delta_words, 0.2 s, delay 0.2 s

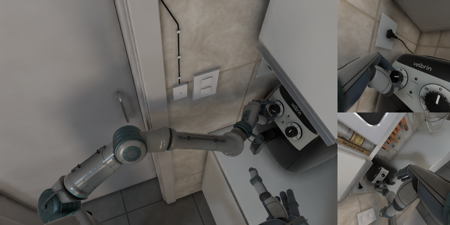R 189 576 175, -2 30 95, 74 64 -19, 93, tips 15 -10 122, 21 103 119, 4 105 123, -13 105 119, -28 101 98. L 337 859 534, 88 40 27, 7 45 -89, 13, tips 16 -25 122, 16 -72 123, 7 -32 73, -8 -29 67, -17 -31 59. Camera 1116, -4 85 53, 100 4 0

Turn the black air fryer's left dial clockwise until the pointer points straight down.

R away 1 L left 1 down 1 away 2 tipaway 24 cw 6 tipleft 13 close 13t500490498i501507499m500500500r500499499l501500501
